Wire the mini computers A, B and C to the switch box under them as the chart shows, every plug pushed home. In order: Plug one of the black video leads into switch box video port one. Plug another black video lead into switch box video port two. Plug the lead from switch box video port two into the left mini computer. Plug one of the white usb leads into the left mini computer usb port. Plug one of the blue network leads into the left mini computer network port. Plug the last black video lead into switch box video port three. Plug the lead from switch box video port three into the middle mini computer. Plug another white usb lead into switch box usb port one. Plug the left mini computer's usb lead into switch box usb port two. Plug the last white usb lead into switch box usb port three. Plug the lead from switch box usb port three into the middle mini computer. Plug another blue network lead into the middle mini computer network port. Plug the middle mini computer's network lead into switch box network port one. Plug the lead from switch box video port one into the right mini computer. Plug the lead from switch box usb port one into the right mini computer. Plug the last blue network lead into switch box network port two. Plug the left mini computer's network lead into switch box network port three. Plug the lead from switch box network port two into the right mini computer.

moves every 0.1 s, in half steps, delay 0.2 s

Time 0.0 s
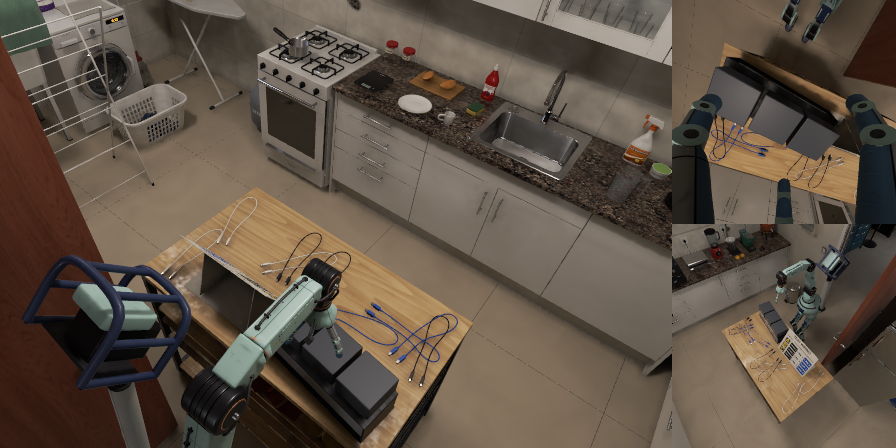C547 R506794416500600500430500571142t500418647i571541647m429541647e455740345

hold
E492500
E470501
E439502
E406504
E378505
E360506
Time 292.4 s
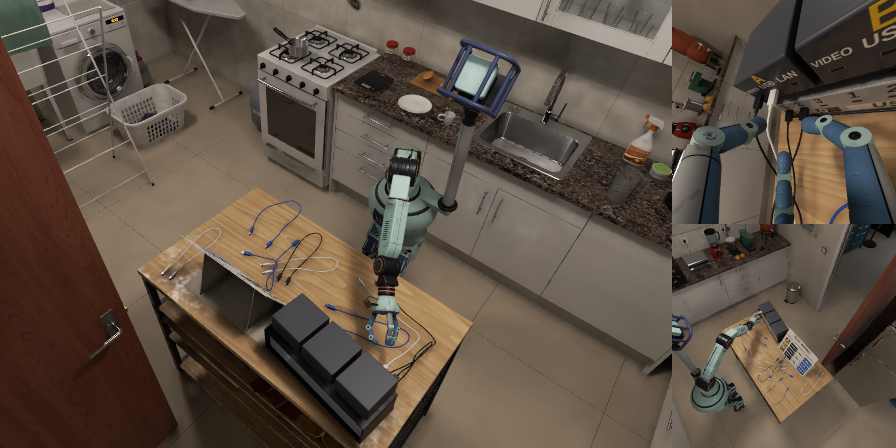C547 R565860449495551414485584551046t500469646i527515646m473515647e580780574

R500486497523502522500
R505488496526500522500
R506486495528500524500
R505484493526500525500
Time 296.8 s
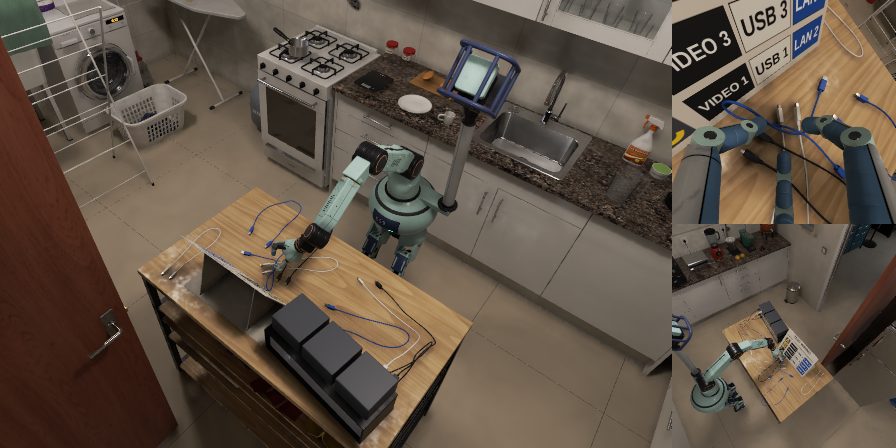C547 R468874545443580521531497595046t500469646i527515646m473515647e552778590

R433532566499516506500
R439536561498516504500
R446536555500514503500
R459532539500510503500
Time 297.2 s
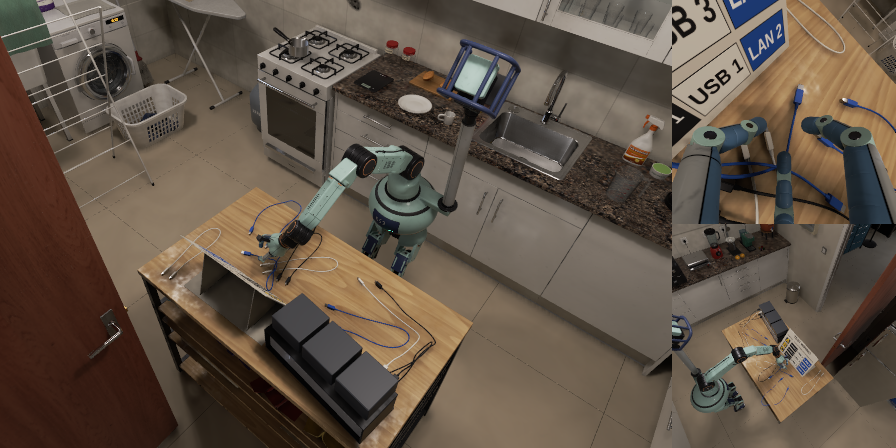C547 R453881560444578528544499590046t500469646i527515646m473515647e542784593

R475526523501506502500
R489516512
hold
hold
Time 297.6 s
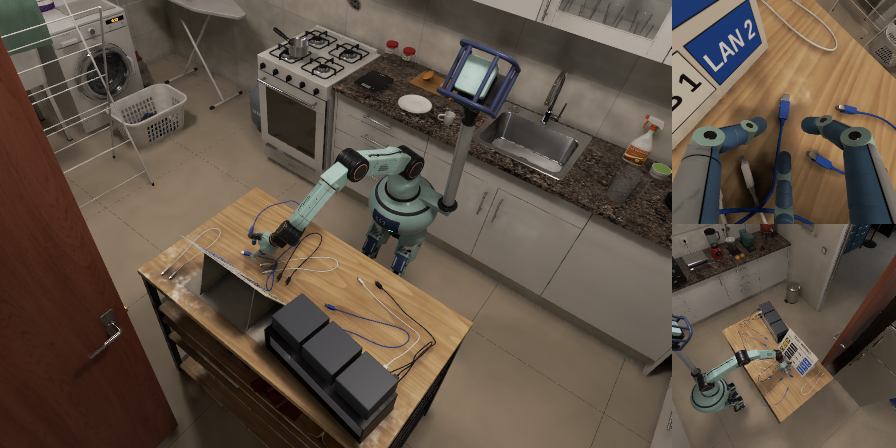C547 R445887567446578532550499587046t500469646i527515646m473515647e536791595

hold
R500496500495504504500
R500494503491510508500
R499494506486518511500
R499496506481522515500
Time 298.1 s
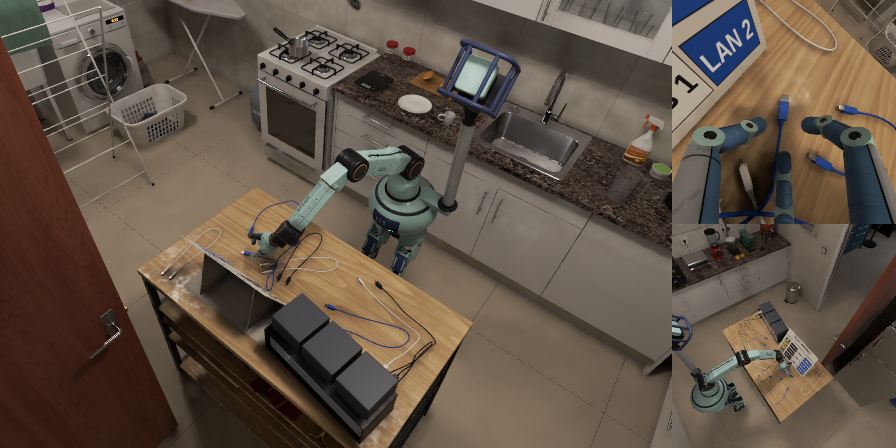C547 R445887568445577531551501586046t500469646i527515646m473515647e536791595

R498498504479522515500
R498498504479522515500
R499500506479522515500
R499502506477522513500
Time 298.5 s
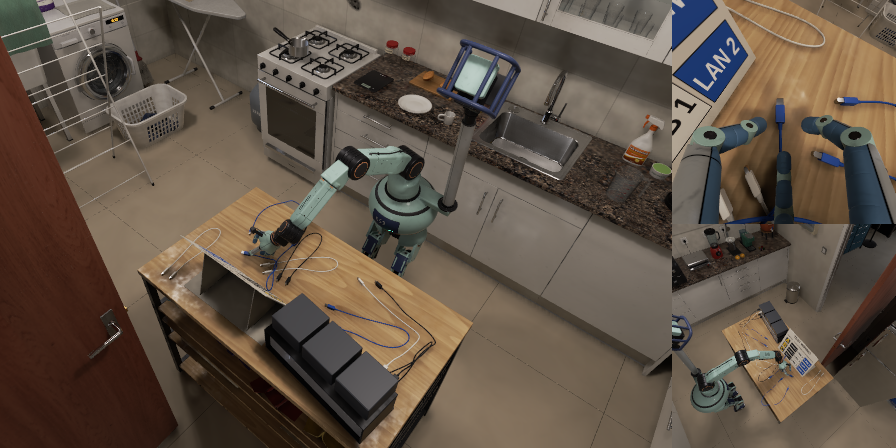C547 R445886569442576530562517576046t500469646i527515646m473515647e536789596

R499502506477522513500
R498500504477522513500
R499500506476522512500
R499500506476520512500
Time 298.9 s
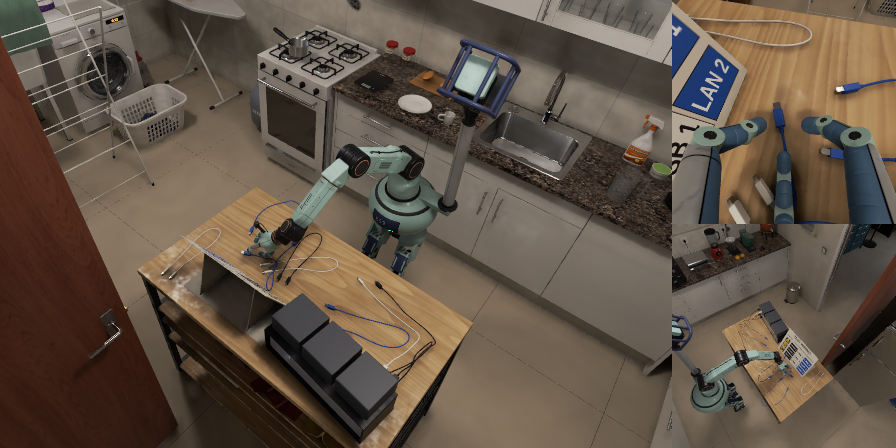C547 R444886570438574528571536561046t500469646i527515646m473515647e537787596

R498502507476520512500
R497502505476522512500
R498502504475522510500
R499502506476520509500
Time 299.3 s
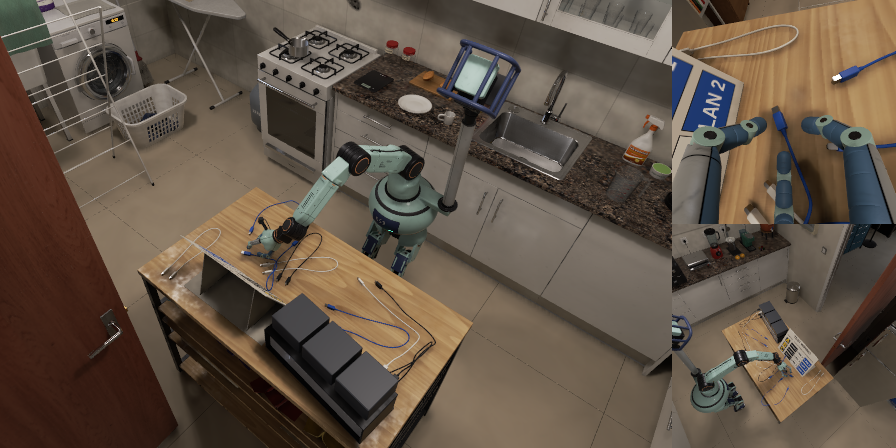C547 R444886571435572525575552541046t500469646i527515646m473515647e537786598

R498502507475520510500
R498504507475520510500
R498504504475520508500
R498504504475520508500
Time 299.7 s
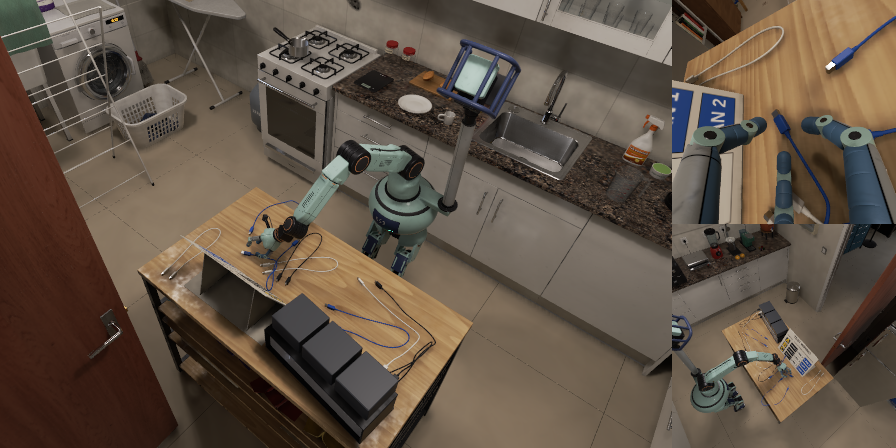C547 R443887572433571522574564518046t500469646i527515646m473515647e537785599

R499504506475520508500
R499504506477518506500
R498506504485512504500
R498508504491508502500
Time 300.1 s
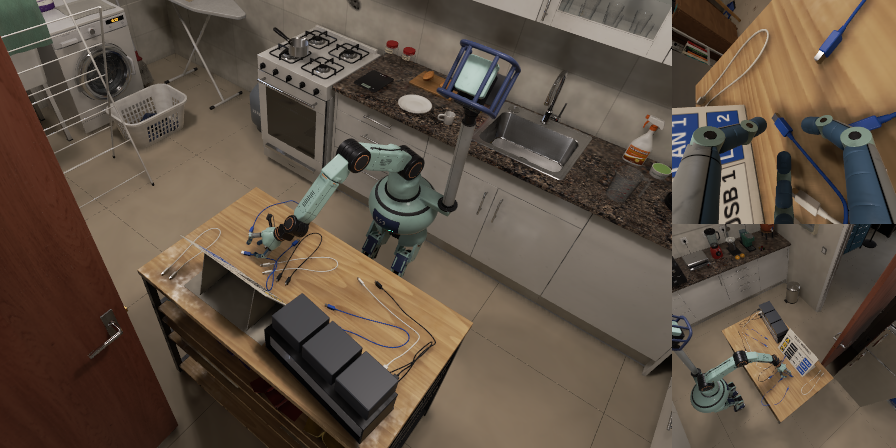C547 R443888573432571519571570494046t500469646i527515646m473515647e537784600

R500506503494504502500
R500502500497502500500
hold
hold
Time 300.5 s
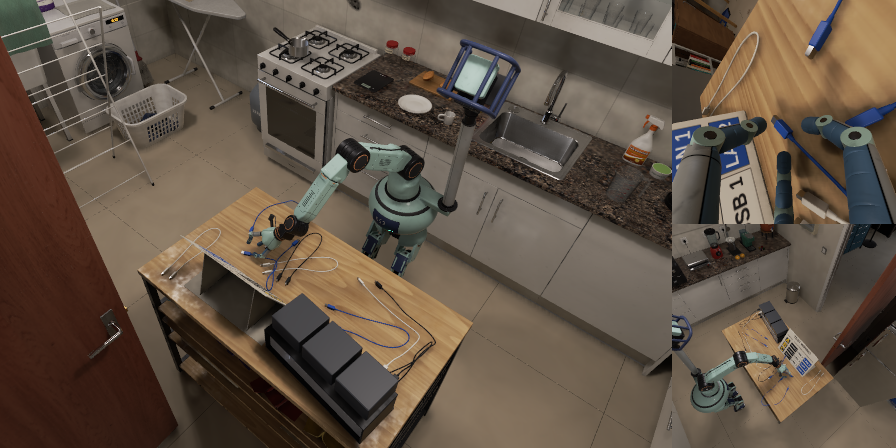C547 R443889574431570517568571483046t500469646i527515646m473515647e536784600

R502496499507494499500
R502492496513488497500
R501492494522482495500
R501494494526480494500
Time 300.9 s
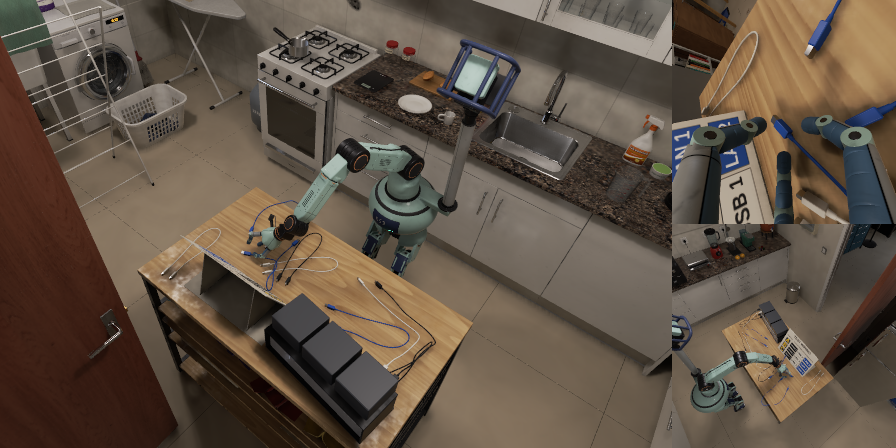C547 R443889574432571518569571485046t500469646i527515646m473515647e536784600

R502496493528478490500
R501496492528478490500
R501496494528476490500
R499496493528476490500
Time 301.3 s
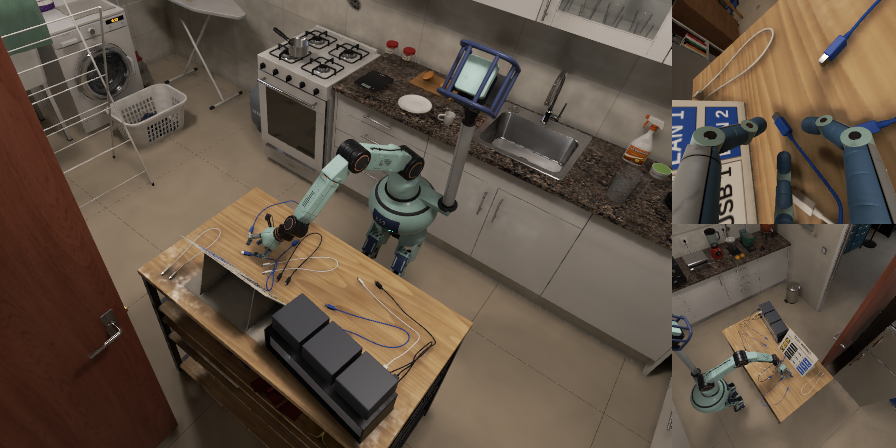C547 R443887572433571520574567508046t500469646i527515646m473515647e537784599

R501496494527478488500
R501498494527478488500
R501498494525476487500
R501500494525476487500
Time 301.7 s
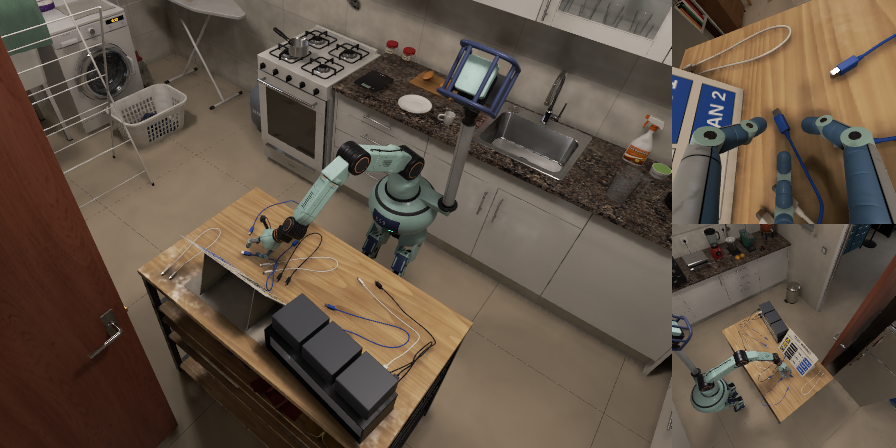C547 R443887571435572524575556534046t500469646i527515646m473515647e537786598

R501500494525476487500
R502500493525476487500
R501498492524476485500
R499498493523476484500
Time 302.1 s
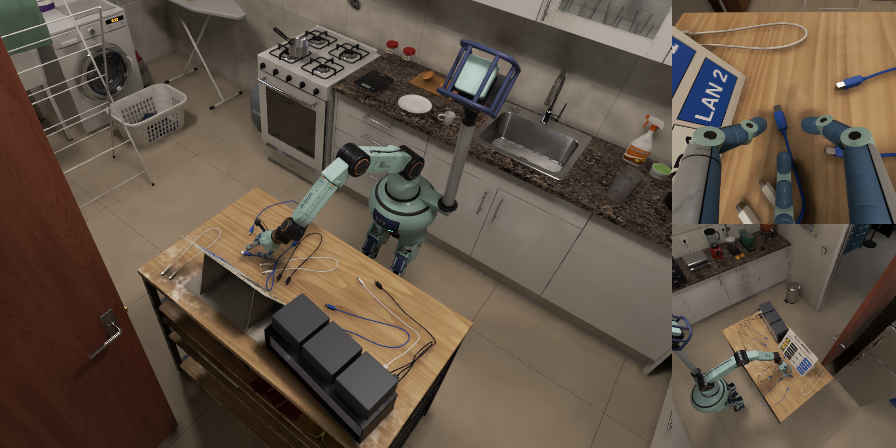C547 R444887570438574526572540557046t500469646i527515646m473515647e536787597

R501500494523476484500
R501502494523476484500
R501502494521476485500
R501502494517478486500
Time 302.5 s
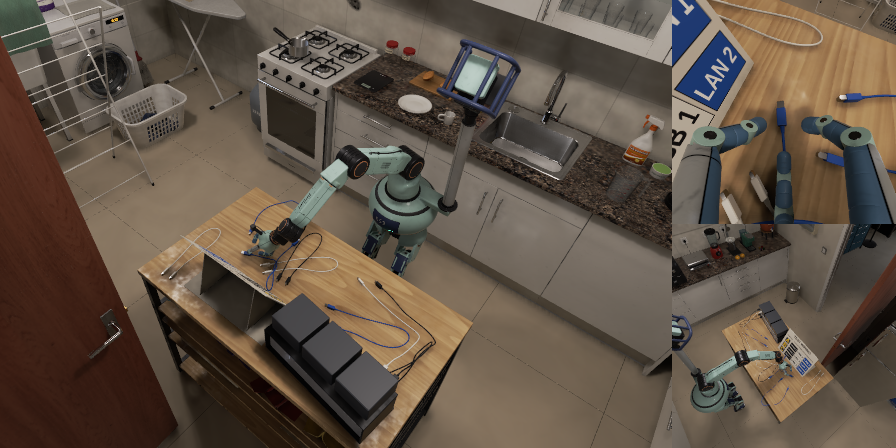C547 R444886569442576528565522573046t500469646i527515646m473515647e536789596

R501504494512484490500
R499506496508488494500
R500504497505494496500
hold
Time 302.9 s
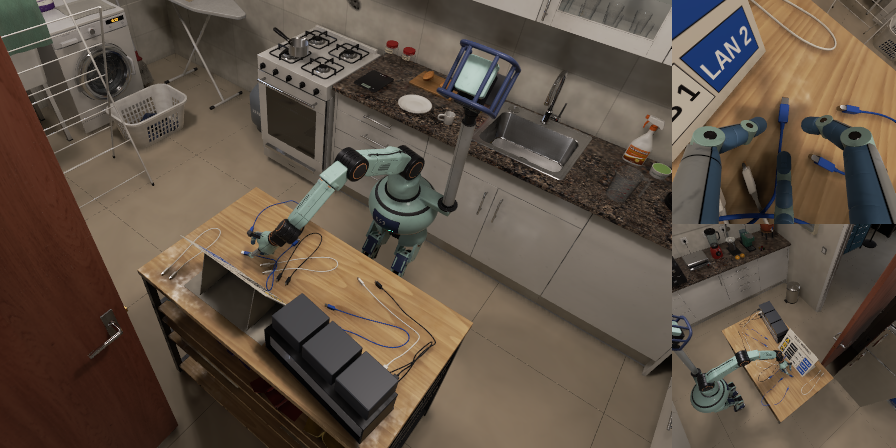C547 R444887567446578530552503586046t500469646i527515646m473515647e535791595

R500500500
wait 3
R498500501
R497500503 B500502500
R494500505 B500504500
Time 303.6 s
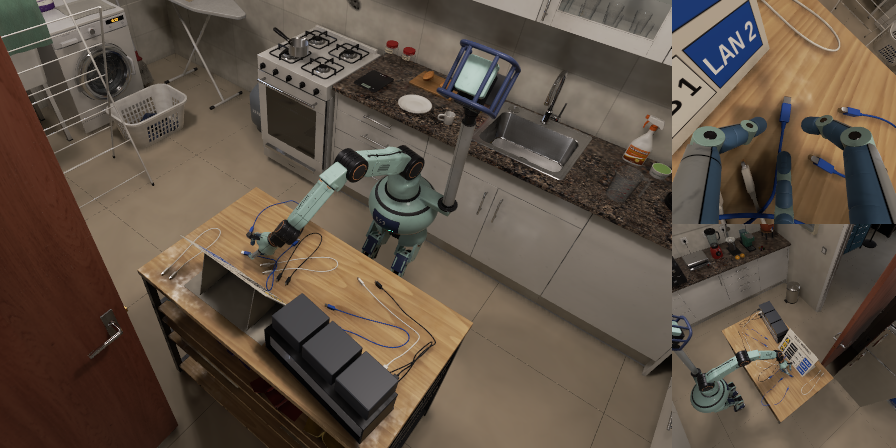C547 R444888567446579530549501587046t500469646i527515646m473515647e535792595

R492500506 B500506500
R488500507 B499507500
R485500510 B499509500
R483500514 B499511500
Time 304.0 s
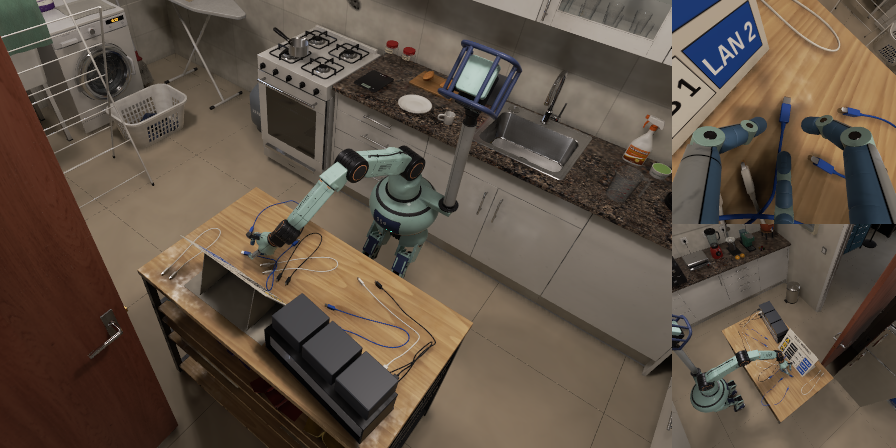C547 R444888567446579530549501587046t500469646i527515646m473515647e536792595

R480498514 B499512500
R479498515 B499513500
R477500516 B499514500
R476500518 B499515500
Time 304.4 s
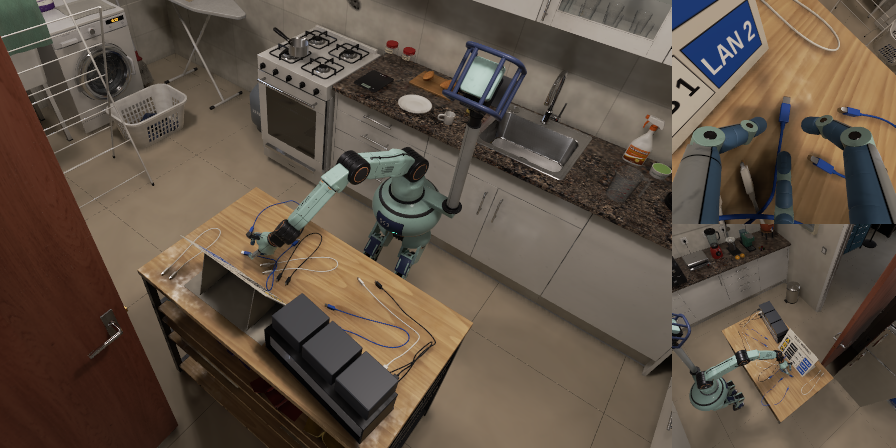C547 R444888567446579530550501587046t500469646i527515646m473515647e537794594

R476500518 B499516500
R474500519 B499516500
R474500519 B499516500
R474500519 B499516500
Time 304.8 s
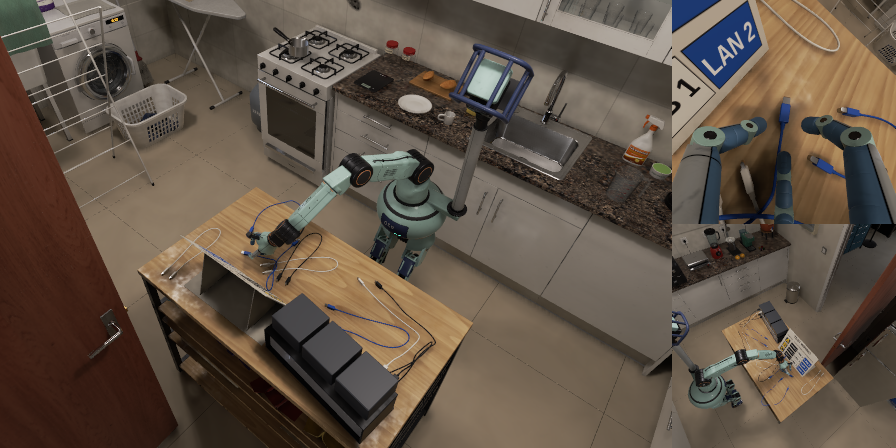C547 R444888567446579530550500587046t500469646i527515646m473515647e540796592

R474500519 B499516500
R477498516 B499515500
R477498516 B499514500
R477500516 B499513500
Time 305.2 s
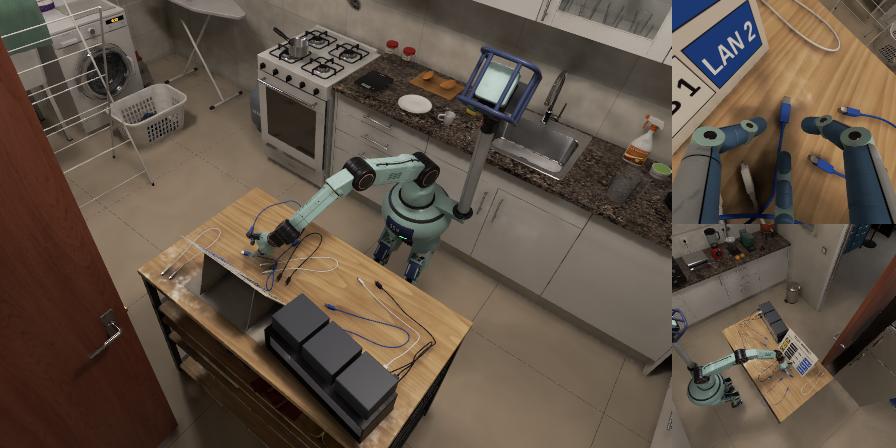C547 R444888567446579530550500587046t500469646i527515646m473515647e543798590

R480502514 B499512500
R483502514 B499511500
R486498511 B499509500
R488498507 B500507500
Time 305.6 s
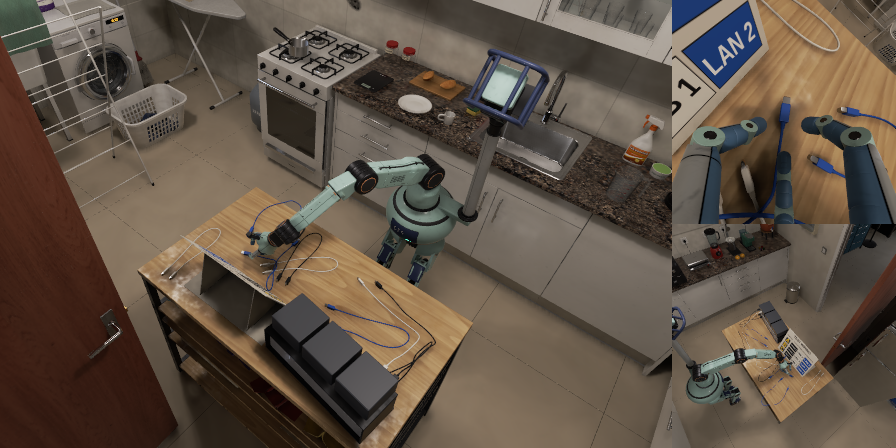C547 R444888567447579530550500587046t500469646i527515646m473515647e545801588

R489502506 B500506500
R493502504 B500504500
R497500503
hold
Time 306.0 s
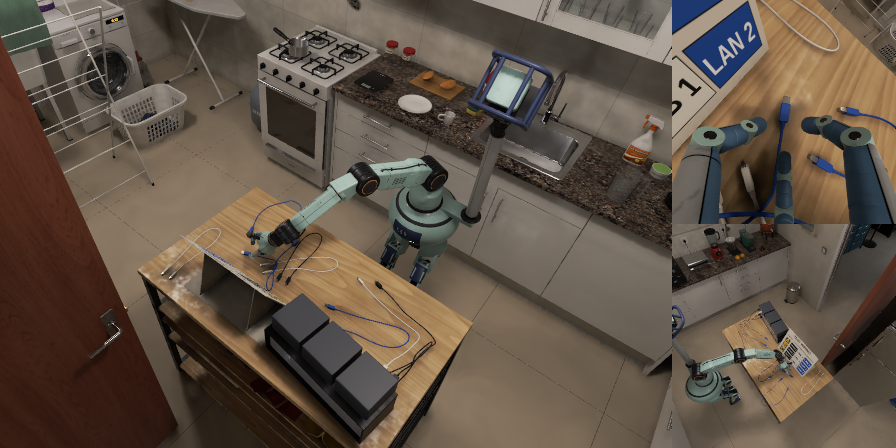C547 R444888567446579530550501587046t500469646i527515646m473515647e547803588

hold
hold
hold
R501496502495506504500
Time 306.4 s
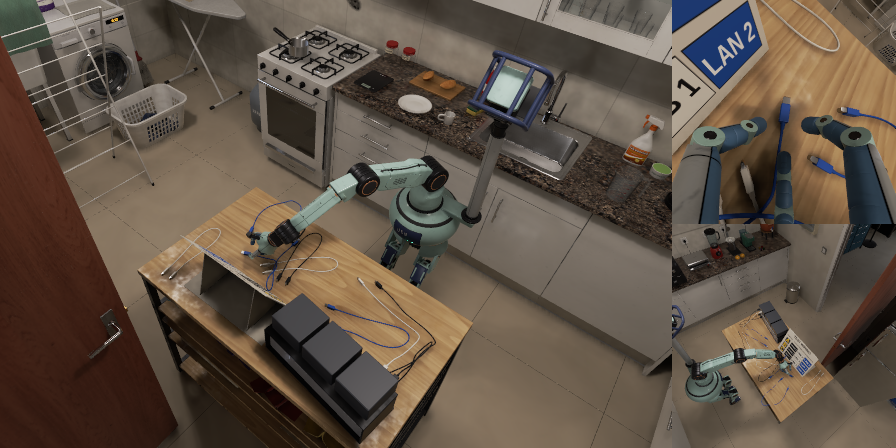C547 R444888567446579530549501587046t500469646i527515646m473515647e547803588

R500494503491512508500
R499494506486518511500
R499496506483522514500
R498498504481522515500
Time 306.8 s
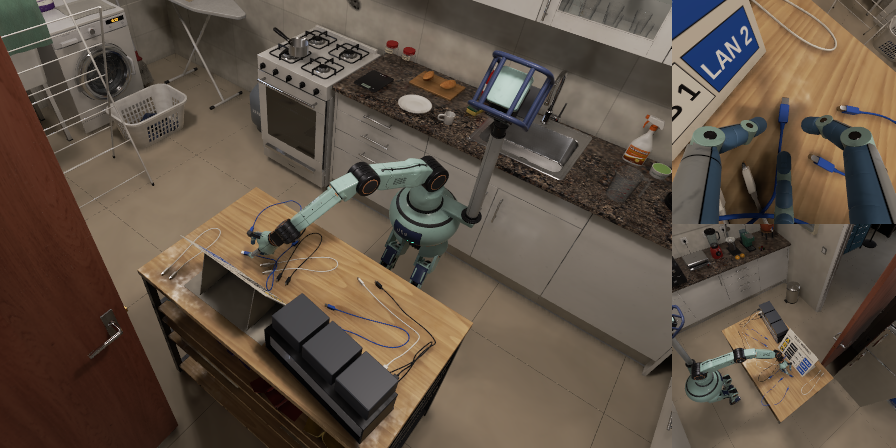C547 R444887567445578530553505585046t500469646i527515646m473515647e547802588

R499500506480522514500
R499500506480524514500
R499500506480524514500
R500500503477522513500
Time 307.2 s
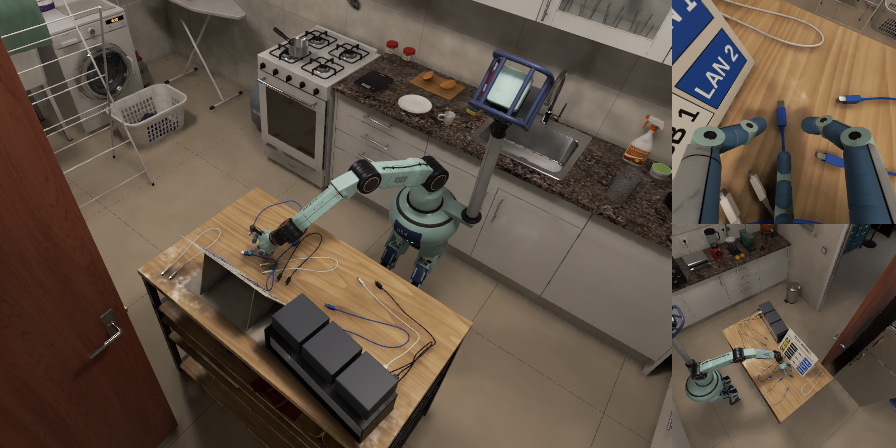C547 R444886568442576529565522573046t500469646i527515646m473515647e548799588

R499500506477522513500
R499502506477522513500
R499504506477522513500
R499502506476520512500
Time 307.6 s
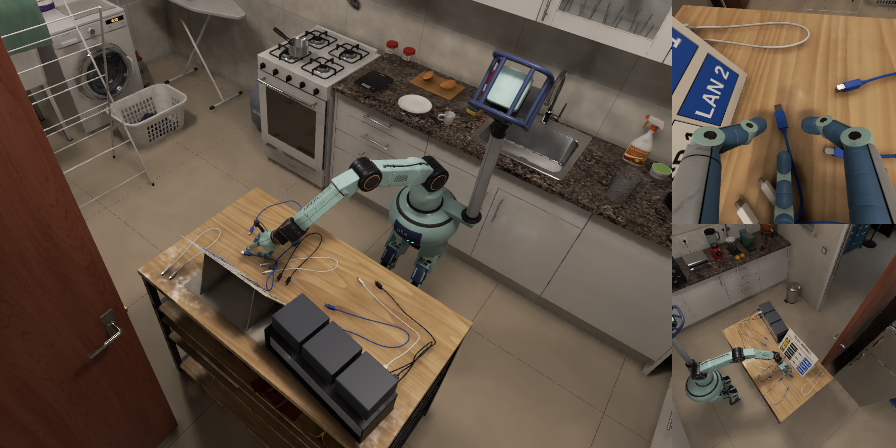C547 R444886569439574527573540555046t500469646i527515646m473515647e549797589

R499502506478520511500
R501500504476522512500
R500502503476522512500
R498502504475520510500
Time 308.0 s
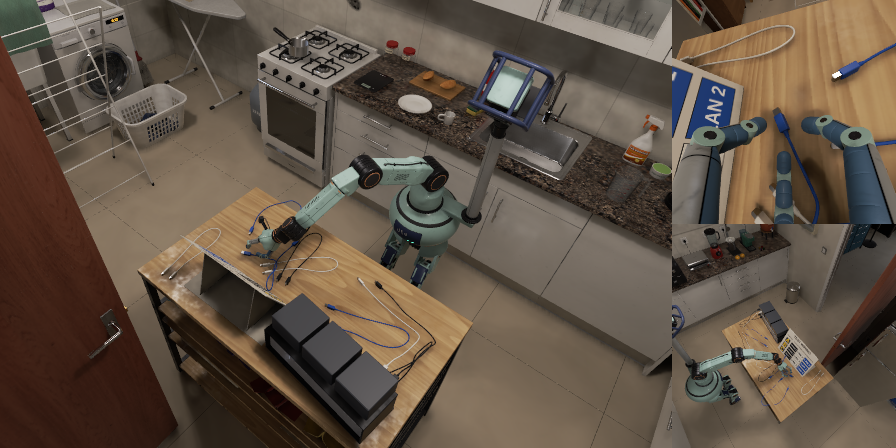C547 R443887571436573525576555535046t500469646i527515646m473515647e549795590

R499504506475520510500
R499502506474520509500
R499504506475520508500
R499504506478518508500
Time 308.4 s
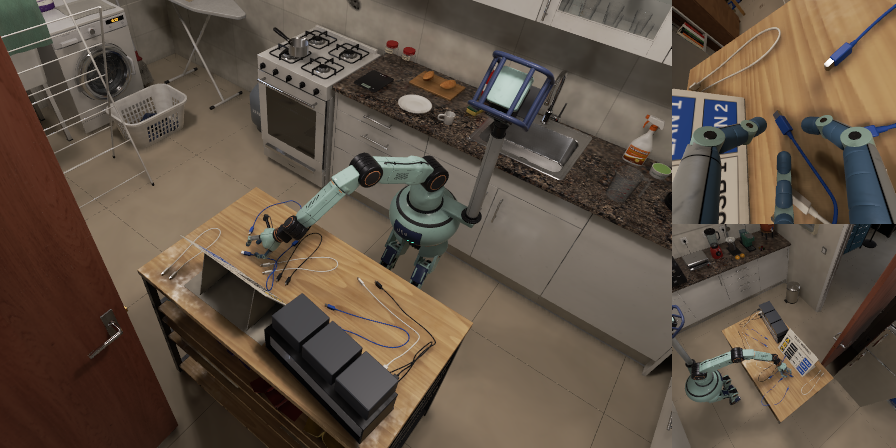C547 R443887572433571522574566511046t500469646i527515646m473515647e549793591

R499506506479516507500
R498506504483512504500
R500506503488508502500
R500506503496504501500
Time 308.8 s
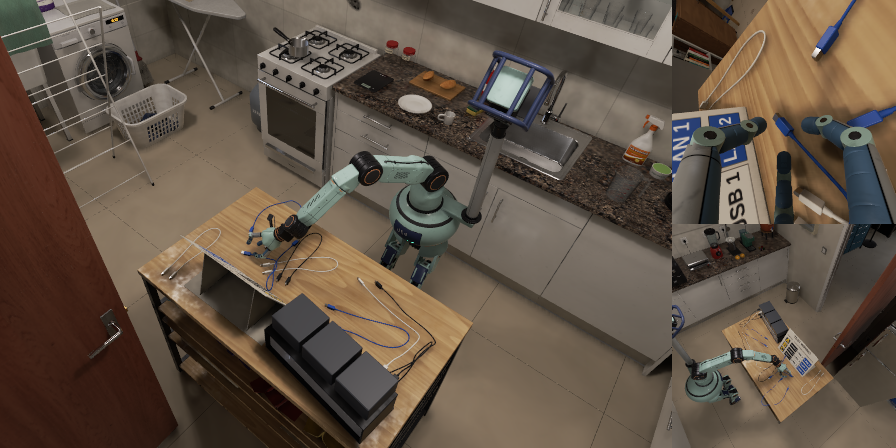C547 R443888573432571519570571489046t500469646i527515646m473515647e549792592

R500502500498502501500
hold
hold
R481508495t500505500i496498500m504497500
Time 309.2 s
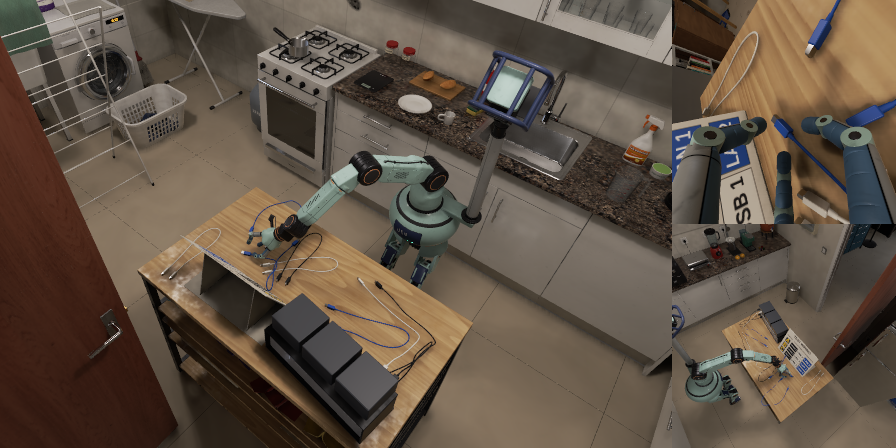C547 R443889573432571518568571482046t500469646i527515646m473515647e548793593

R462514492500498500500
R464520494t500505500i496498500m505497500
R475520495t500504500i496498500m504498500
R487524497t500503499i496498499m504498498
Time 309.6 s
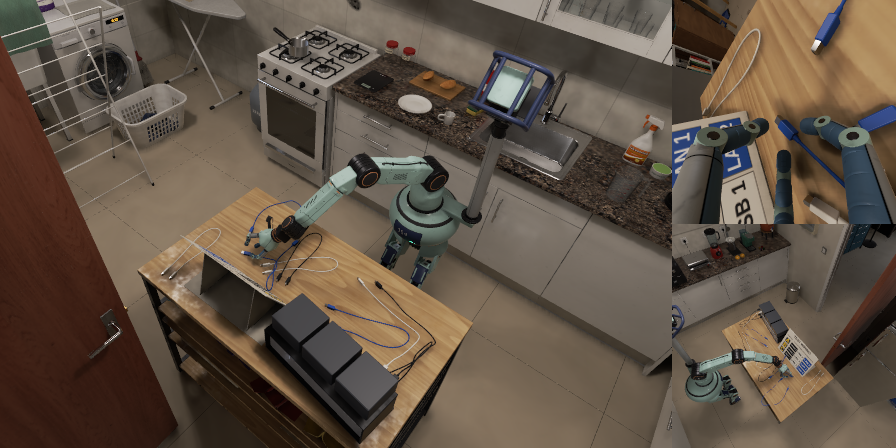C547 R439891572432571517569571482039t500473646i524514646m476514647e547797592

R494524499t500510496i488493495m512493494
R497518500t500502499i497498499m504498499
Rt500505498i494496497m507496497
Rt500495502i505503503m494504503
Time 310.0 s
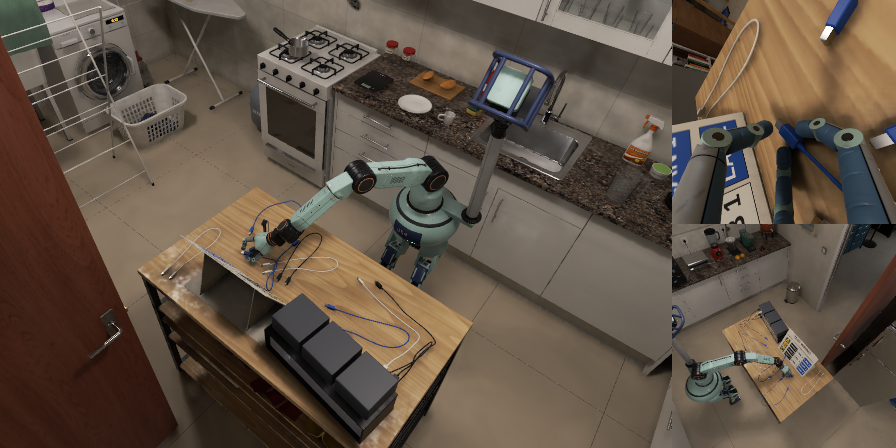C547 R435895571432571517569570483030t500477646i520512646m481511646e544804592

Rt500496502
Ri505503503m494504503
hold
Ri503502501
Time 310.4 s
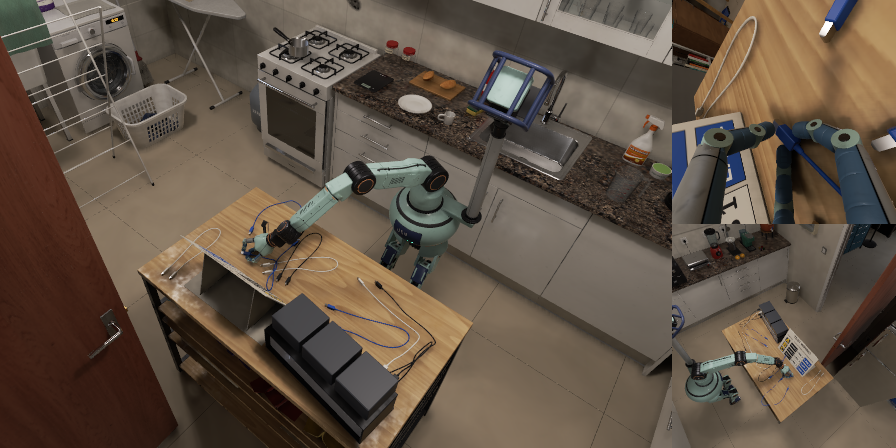C547 R435896571431571517569571483026t500479646i518510645m482510645e544804592

R500504500i503503501
R500508500
hold
Ri503504502m498503502
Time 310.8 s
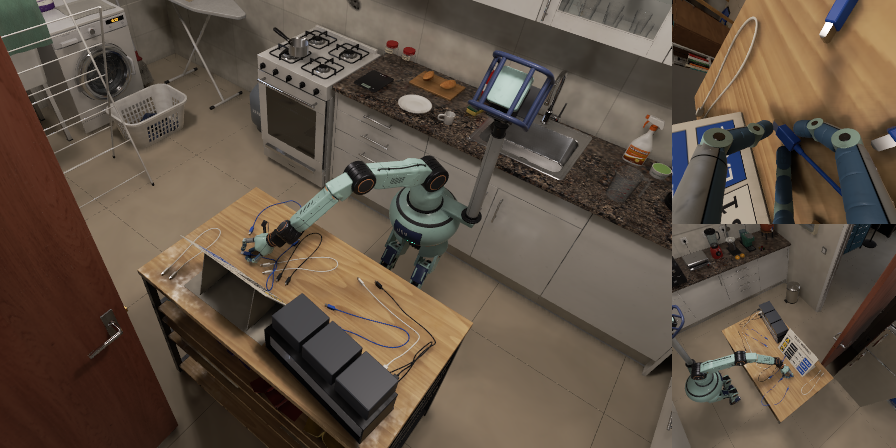C547 R435896571431571517569571483028t500477646i519510646m481511646e544804592

Ri504505502
Rm497504502
Rt500504500i498502501m502500501
R500508500i497500501m503499501
Rt500504501i496500501m504499501
R498508501t500504500i496500500m505499500
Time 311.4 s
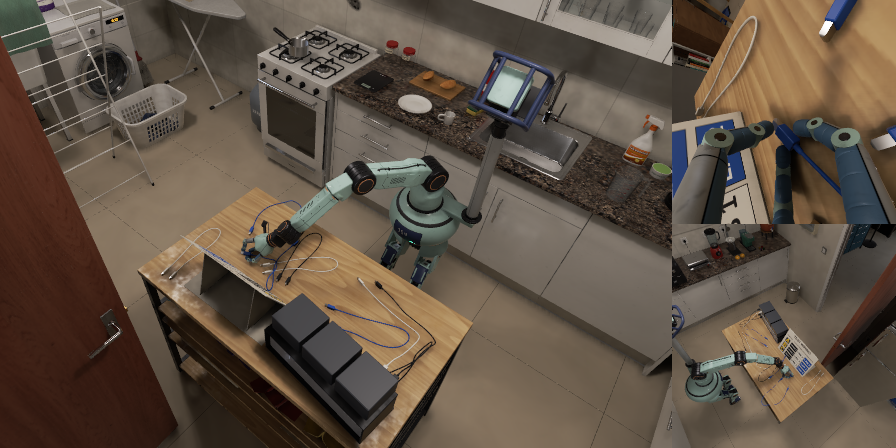C547 R435897571431571517568571483025t500479646i519509646m482509646e544804592

Rt500505500i495500500m504500500
Rt500503498i495500498m505499498
Rt500505497i492498496m508497496
Rt500506497i489496495m511496495
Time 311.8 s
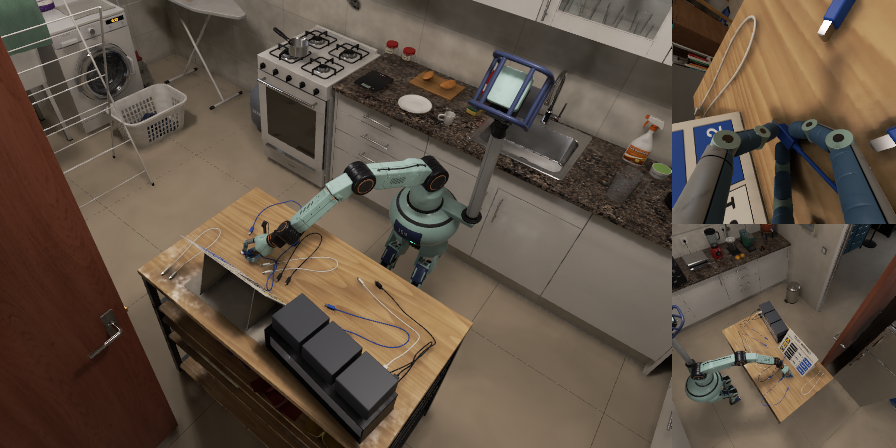C547 R435897571431571517569571483015t500485646i515506646m486506646e544805592

Rt500505498i490497496m511497495
hold
Rt500502499
hold
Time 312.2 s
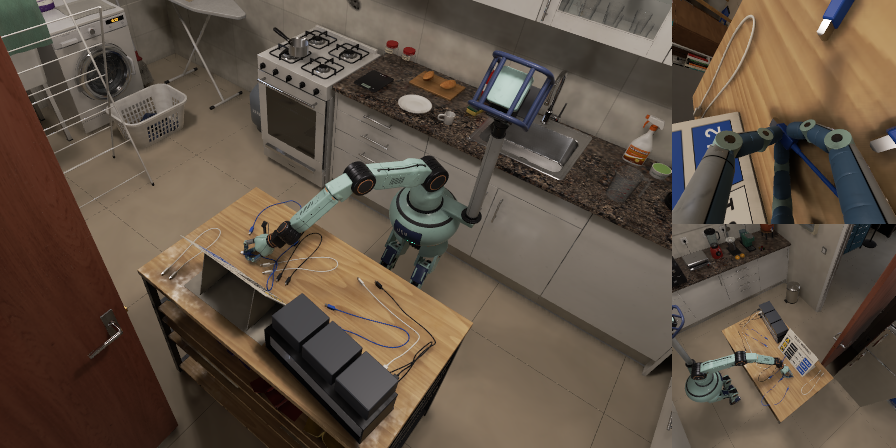C547 R435897571431571517569571483010t500489644i514504645m487504645e544805592

R500504500i490498495
hold
hold
Ri490499496
hold
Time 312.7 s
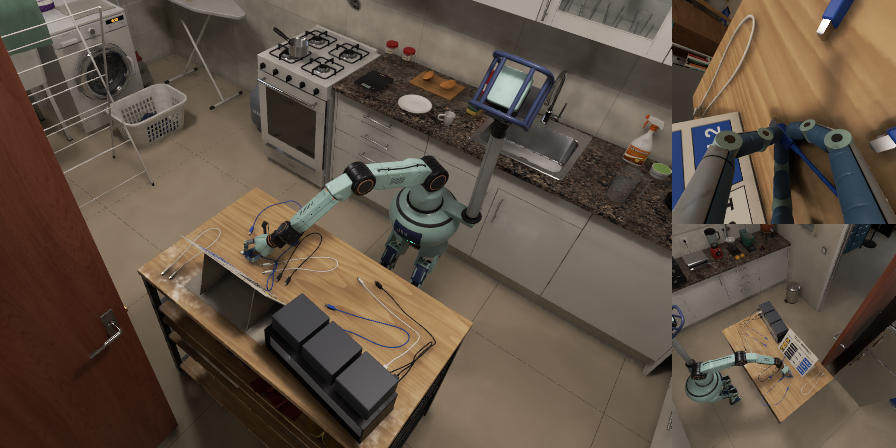C547 R435898571431571517568571483010t500489644i513504645m487504645e544805592

hold
R499502498
R499496498
R500486500
R500468500
R500454500i489498495
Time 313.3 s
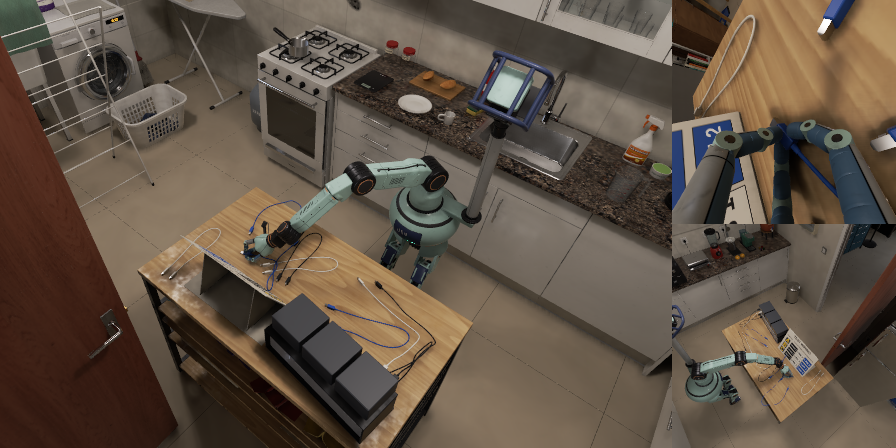C547 R435897571431571517569571483010t500489644i513505645m487504645e544805592

R500464500m511499495
hold
hold
hold
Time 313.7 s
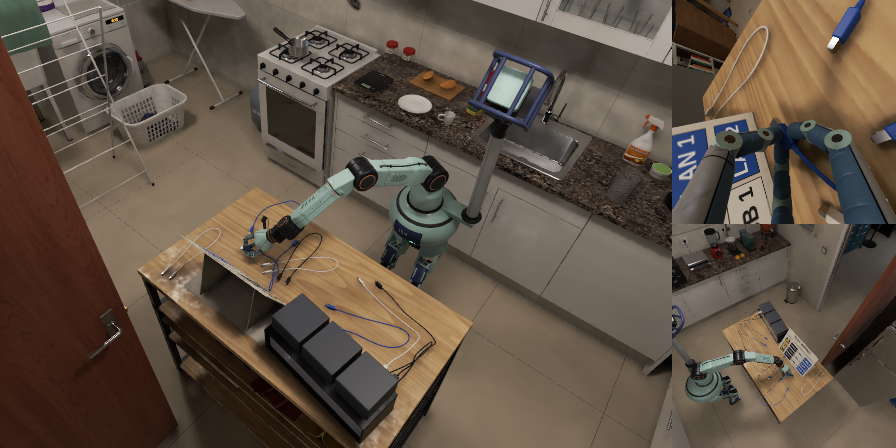C547 R435890571431571517569571483010t500490644i513505645m487504645e545800592

hold
hold
R498500501
hold
Rt500501500
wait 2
